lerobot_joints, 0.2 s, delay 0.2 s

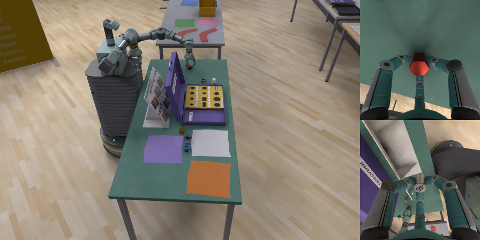R joints 152 59 -104 117 -99 139 58, 300 -300 340, 5 0 -100, -65 76 -3, 20, tips 0 -18 146, 16 9 147, -15 9 146. L joints 97 22 -111 53 -102 95 -121, 649 227 29, 0 0 -100, -50 -87 0, 32, tips 0 23 146, 21 -14 147, -20 -12 147. Torso joints 253. Base. Camera 764 -2053 1354, -8 75 -66, 100 7 -4
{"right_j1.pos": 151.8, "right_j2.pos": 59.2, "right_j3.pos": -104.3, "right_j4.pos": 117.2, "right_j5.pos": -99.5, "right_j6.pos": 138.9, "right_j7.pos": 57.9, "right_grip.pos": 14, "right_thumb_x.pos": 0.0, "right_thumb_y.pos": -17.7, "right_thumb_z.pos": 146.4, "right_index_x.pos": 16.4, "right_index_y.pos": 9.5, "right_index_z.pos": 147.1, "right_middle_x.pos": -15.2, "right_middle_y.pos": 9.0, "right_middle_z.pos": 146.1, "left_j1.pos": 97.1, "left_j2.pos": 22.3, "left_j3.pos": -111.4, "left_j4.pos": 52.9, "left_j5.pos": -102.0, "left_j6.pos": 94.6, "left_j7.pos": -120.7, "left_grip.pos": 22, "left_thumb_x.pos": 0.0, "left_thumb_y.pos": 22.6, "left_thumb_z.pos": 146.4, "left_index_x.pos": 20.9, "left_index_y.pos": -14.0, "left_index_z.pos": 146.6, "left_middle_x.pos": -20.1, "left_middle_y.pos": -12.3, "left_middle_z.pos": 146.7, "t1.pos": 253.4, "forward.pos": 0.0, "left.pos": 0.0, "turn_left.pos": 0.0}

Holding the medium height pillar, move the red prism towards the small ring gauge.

{"right_j1.pos": 151.8, "right_j2.pos": 59.1, "right_j3.pos": -104.3, "right_j4.pos": 117.1, "right_j5.pos": -99.5, "right_j6.pos": 139.0, "right_j7.pos": 57.8, "right_grip.pos": 4, "right_thumb_x.pos": 1.0, "right_thumb_y.pos": -5.5, "right_thumb_z.pos": 141.0, "right_index_x.pos": -1.6, "right_index_y.pos": -2.5, "right_index_z.pos": 136.1, "right_middle_x.pos": -1.1, "right_middle_y.pos": 2.3, "right_middle_z.pos": 138.2, "left_j1.pos": 97.1, "left_j2.pos": 22.2, "left_j3.pos": -111.4, "left_j4.pos": 52.8, "left_j5.pos": -102.0, "left_j6.pos": 94.6, "left_j7.pos": -120.7, "left_grip.pos": 34, "left_thumb_x.pos": 0.0, "left_thumb_y.pos": 32.9, "left_thumb_z.pos": 146.5, "left_index_x.pos": 29.1, "left_index_y.pos": -18.0, "left_index_z.pos": 146.8, "left_middle_x.pos": -28.8, "left_middle_y.pos": -17.6, "left_middle_z.pos": 146.9, "t1.pos": 253.5, "forward.pos": 0.0, "left.pos": 0.0, "turn_left.pos": 0.0}
